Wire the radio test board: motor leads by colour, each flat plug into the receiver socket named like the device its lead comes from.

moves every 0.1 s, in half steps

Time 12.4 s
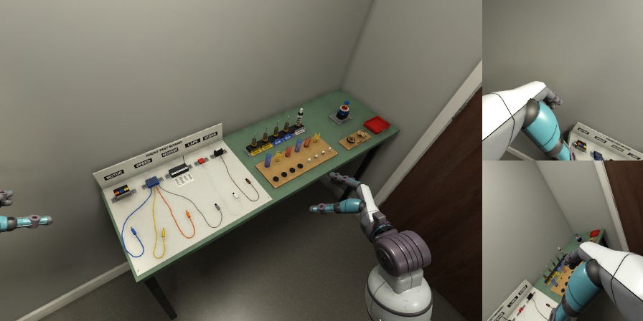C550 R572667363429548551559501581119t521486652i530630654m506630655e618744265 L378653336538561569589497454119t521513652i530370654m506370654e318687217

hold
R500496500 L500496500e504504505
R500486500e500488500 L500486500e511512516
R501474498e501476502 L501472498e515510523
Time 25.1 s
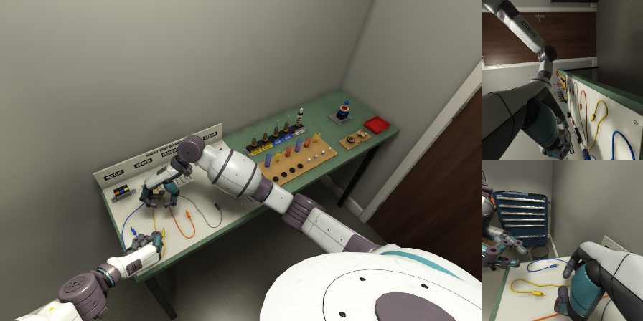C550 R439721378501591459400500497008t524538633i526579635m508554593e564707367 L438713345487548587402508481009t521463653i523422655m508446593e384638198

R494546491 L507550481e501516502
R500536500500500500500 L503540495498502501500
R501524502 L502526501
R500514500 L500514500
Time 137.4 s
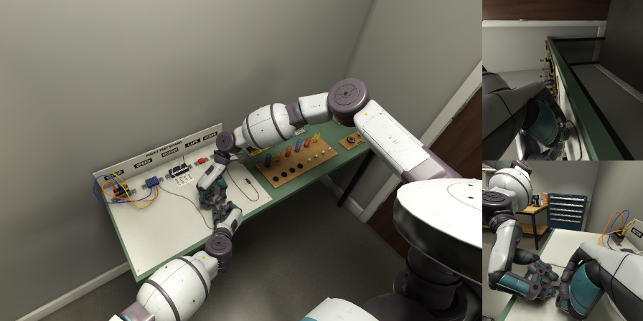C550 R487736393520589459410500455000t524544633i528567635m509554584e590627418 L493735386452550572419506442001t522458653i524427655m509445593e431667247

Lt500496500i500505500
Lt500499500i500501500
Lt500495498i501506498m500500499
Lt501489496i502511496m500501496
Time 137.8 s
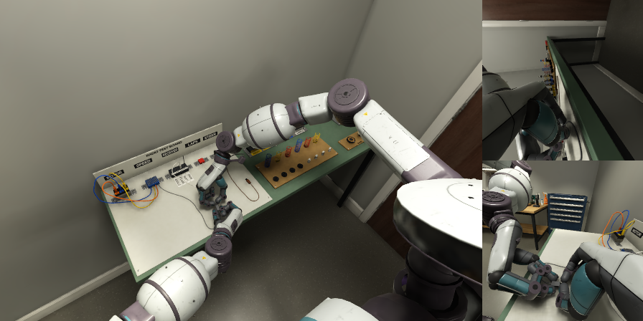C550 R487736393520589459410500455000t524544633i528567635m509554584e590627418 L493735386452550572419506442000t521456653i524429655m509445592e431667247

Lt501486496i502514495
Lm500500496
Lt502487496m500500496
Ri500498500 Li502514495m500500496
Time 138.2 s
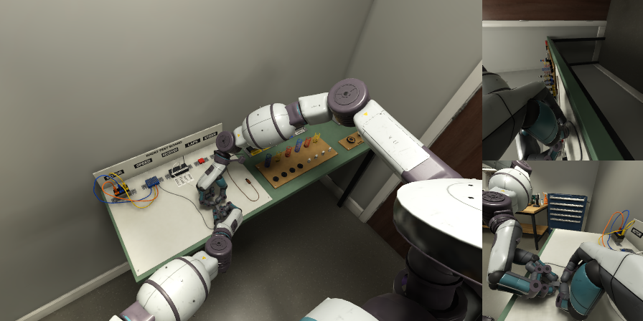C550 R487736393520589459410500455000t524545633i528567635m509554584e590627418 L493735386452550572419506442000t521455653i524429655m509446587e431667247

Rt500501500i500499500 Lm500500496
Rt500499500i500501500 Lm500500496
hold
Rt500498500i500502500 Lm500500496
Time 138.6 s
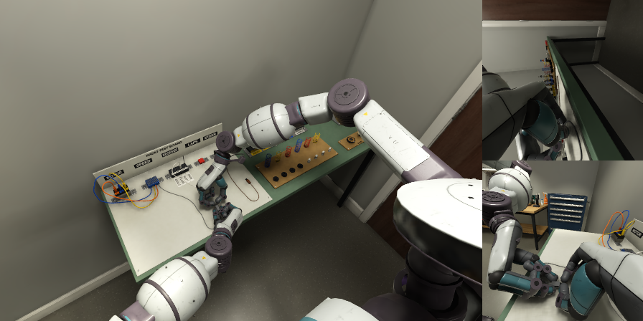C550 R487736393520589459410500455000t524544633i528568635m509554584e590627418 L493735386452550572419506442000t521455653i524429655m509446582e431667247

Rt500498500i500502500
Rt500496500i499503500
Rt500494500i499508500m500500504 Lm500499498
Rt500494500i499509500m500500506
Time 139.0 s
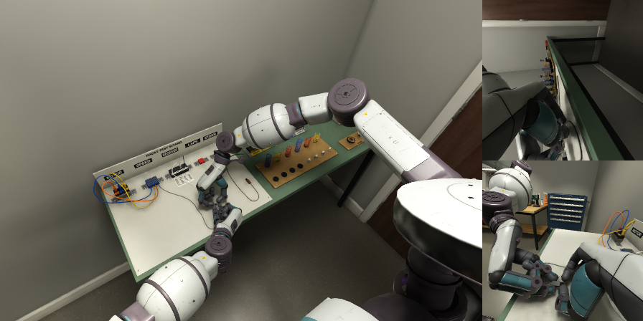C550 R487736393520589459410500455004t524539633i527573635m509554586e590627418 L493735386452550572419506442000t521455653i524429655m509445579e431667247

Rt500497500m500500507
hold
Rm500500503
R499500502
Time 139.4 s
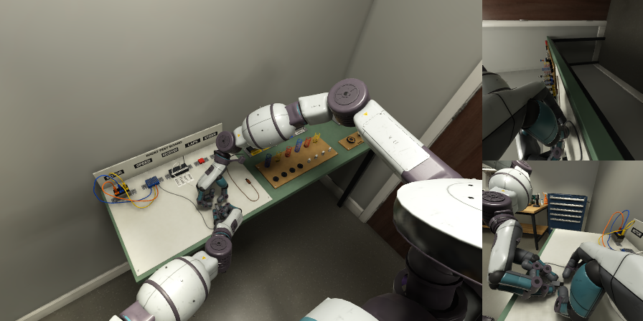C550 R487736393520589459410500455009t524537633i526578635m509554592e590627418 L493735386452550572419506442000t521455653i524429655m509445579e431667247

R496500507
R492498510
R494498508
hold
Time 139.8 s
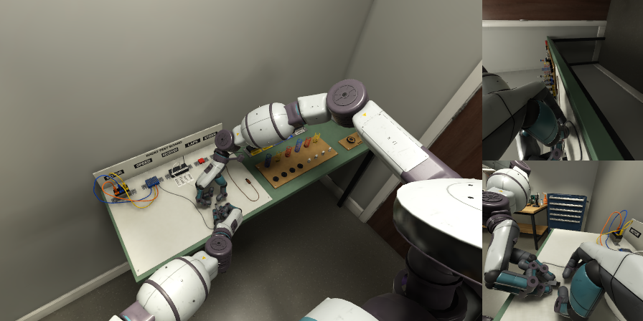C550 R486736394520589459410500455009t524537633i526578635m509554592e590627418 L493735386452550572419506442000t521455653i524429655m509445579e431667247

hold
hold
R494488510
R492474523500502500500
R496462530502506501500 L500494500
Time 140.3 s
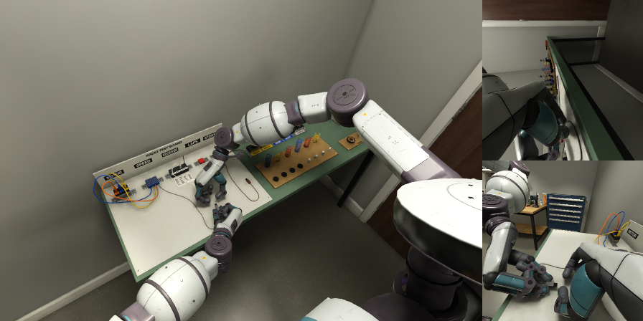C550 R485733397520589459410500456009t524537633i526578635m509554592e589626417 L493735386452550572419506442000t521455653i524429655m509445579e431667247

R500460531505510503500 L500488500
R503464526510518506500 L496478499
R506472521513528509500 L492470500499498498500
R507478517513532511500 L486462504499494490500
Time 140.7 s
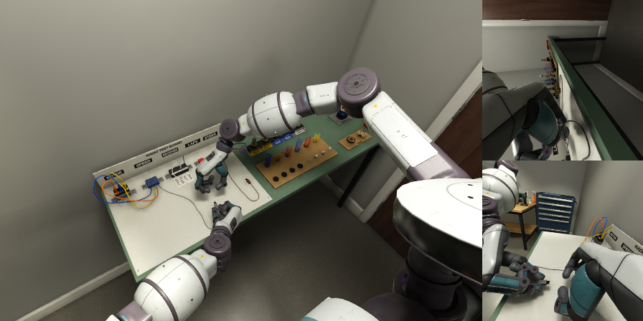C550 R485726403511592463405499468009t524537633i526578635m509554592e597617419 L492731386452550572419507441000t521455653i524429655m509445579e430665247

R505480517513532511500 L481460507497488480500
R502482516515532510500 L476464511497484472500
R502484516515530510500 L475468513495484468500e495478495
R503484518515530510500 L473474514495484468500e496478499
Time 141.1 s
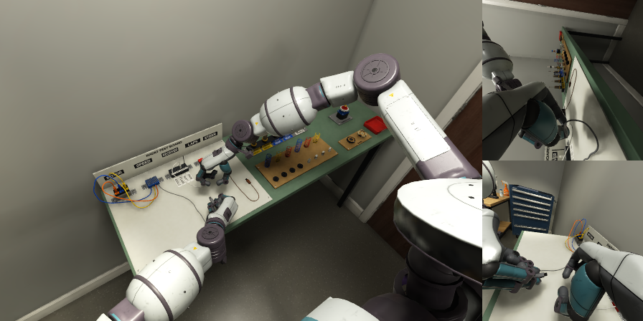C550 R485722407496596473401493491009t524537633i526578635m509554592e604607420 L487724387455561565428519433000t521455653i524429655m509445579e429660245

R503484518516532512500 L474474518495482468500
R500486516516532512500 L474476518495482468500
R500490516515530510500 L474480518495484468500
R498490517515530508500 L470480521495484468500
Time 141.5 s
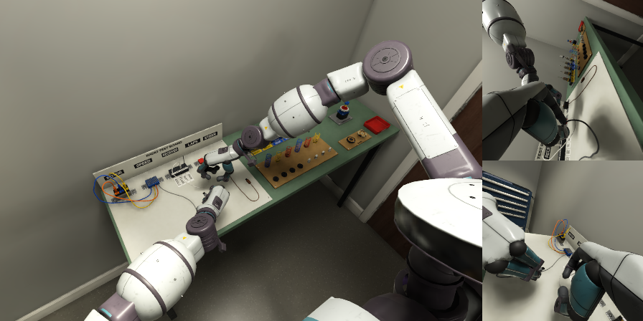C550 R484719411482597486402484514009t524537633i526579635m509554592e606596417 L482719391464574557444532424000t521455653i524429655m509445579e428657245

R498492517515532510500 L470482521495482468500
R496492518515532510500e481472484 L470484521496482470500
R497494519515532510500e483488490 L470486521496482470500
R495496520515530510500e486498495 L471488522495482468500
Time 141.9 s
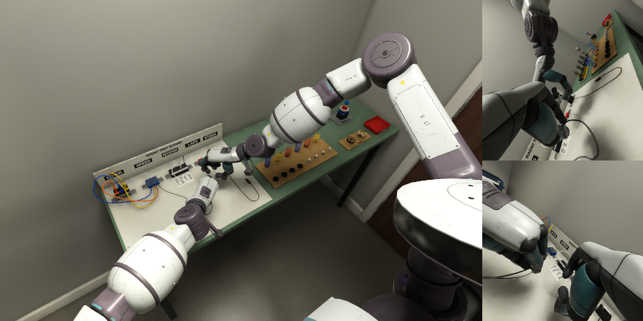C550 R484717416473596502410474534009t524537633i526579635m509554592e602590414 L476716395475583550463540416000t521455653i524429655m509445579e428656246

R495498518515530510500e490514503 L471488524495484468500
R493500519515532510500e492530508 L469490525496484470500
R491500521515532510500e495538512 L469490525496482470500
R489502520515532508500e493550514 L469494523495482468500
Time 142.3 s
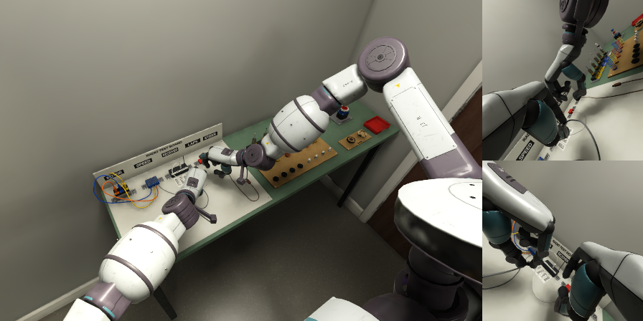C550 R482716421468593519422463551009t524537633i526579635m509554592e601595416 L470714400490589544485543411000t521455653i524429655m509445579e428654248

R489502520517532510500e490560515 L469494525495482468500
R487504520517532510500e487568514 L469494525497484468500
R485508521515530510500e482574511 L469496525496484470500
R483510523515532510500e477582508 L468498525496482470500
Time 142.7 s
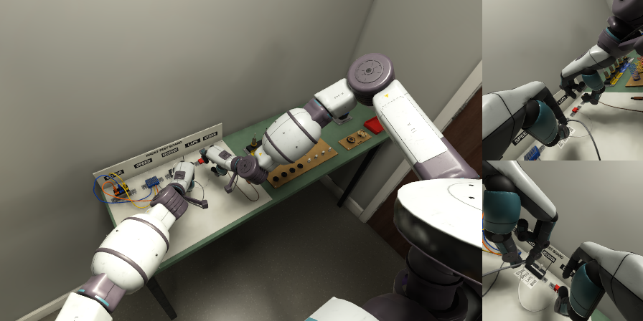C550 R480716426468588536439452563009t524537633i526579635m509554592e598609418 L464713405506591541506540409000t521455653i524429655m509445579e428653251

R479508522516532512500e472584503 L468498527495482468500
R479514522515532510500e471590500 L470504527495482468500
R475514523517530510500e465592493 L469498529496482470500
R473520524517530510500e457594487 L468504527496484470500
